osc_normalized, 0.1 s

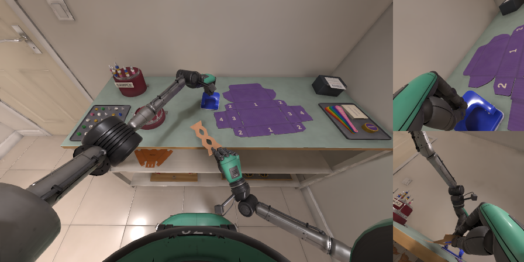R 393 -72 823, 85 40 -34, 31 14 94, 0, tips 13 42 125, 17 53 126, 6 45 63, -10 43 56, -22 42 51. L 704 -75 882, 23 -20 -95, -75 58 -31, 0, tips 13 -40 123, 22 -48 125, 4 -50 125, -12 -51 122, -27 -53 109. Base. Head 0 46. Camera 128 0 1302, 61 0 -79, 0 -100 0

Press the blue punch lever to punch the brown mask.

[0.055, 0.014, 0.091, -0.001, 0.007, -0.118, 1.00, 0.000, 0.000, 0.000, 0.000, 0.000, 0.000, 0.000, 0.000, 0.000, 0.000, 0.000, 0.000, 0.000, 0.000, 0.000, 0.000, 0.000, 0.000, 0.000, 0.000, 0.000, 1.00, 0.000, 0.000, 0.000, 0.000, 0.000, 0.000, 0.000, 0.000, 0.000, 0.000, 0.000, 0.000, 0.000, 0.000, 0.000, 0.000, 0.000, 0.000, 0.000, 0.000]
